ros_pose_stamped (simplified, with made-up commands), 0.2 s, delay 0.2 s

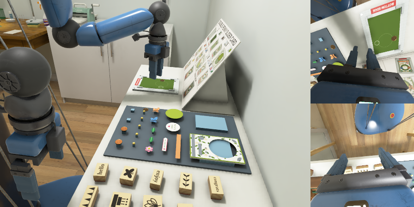R 230 -216 869, -9 0 -100, 0 100 0, 94. L 433 270 893, -1 0 -100, 52 86 -1, 29. Base. Camera 461 -508 1226, -3 86 -52, 100 6 4
right_pose: {position: {x: 0.2303, y: -0.2160, z: 0.8693}, orientation: {x: -0.001, y: -0.999, z: 0.000, w: 0.043}}
right_gripper: {position: 0.0940}
left_pose: {position: {x: 0.4332, y: 0.2700, z: 0.8927}, orientation: {x: -0.269, y: -0.963, z: 0.002, w: 0.005}}
left_gripper: {position: 0.0292}
base: {forward: 0.0000, left: 0.0000, turn_left: 0.000}

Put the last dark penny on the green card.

right_pose: {position: {x: 0.2300, y: -0.2161, z: 0.8695}, orientation: {x: -0.001, y: -0.999, z: 0.000, w: 0.042}}
left_pose: {position: {x: 0.4162, y: 0.1946, z: 0.8805}, orientation: {x: -0.409, y: -0.913, z: 0.003, w: 0.001}}
base: {forward: 0.0000, left: 0.0002, turn_left: 0.000}
